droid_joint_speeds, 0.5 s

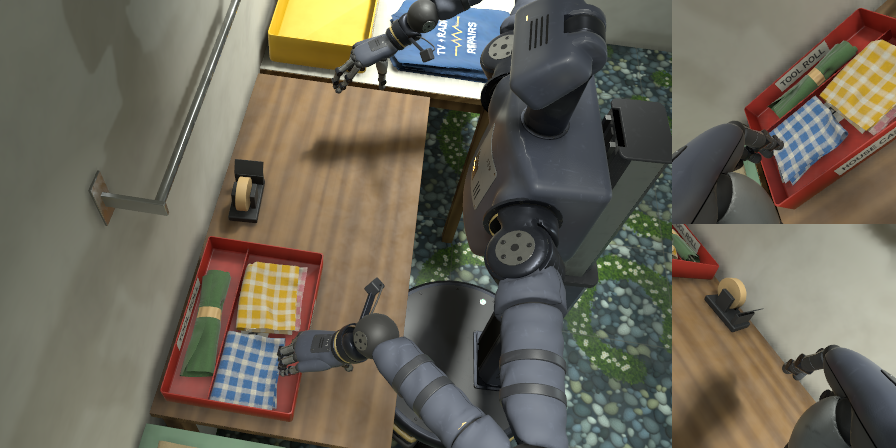R joints 57 112 -84 133 79 -14 3, 369 -379 958, 19 8 -98, 91 37 21, 96, tips 15 -12 123, 23 105 125, 7 106 125, -10 40 66, -21 39 59. L joints 58 93 -77 139 48 -53 55, 387 320 938, -4 0 -100, -99 10 4, 96, tips 15 12 123, 21 -105 124, 4 -106 125, -13 -107 121, -27 -101 104. Torso joints 709. Base. Camera 343 766 2099, 3 -54 -84, -99 -11 3

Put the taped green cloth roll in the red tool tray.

done
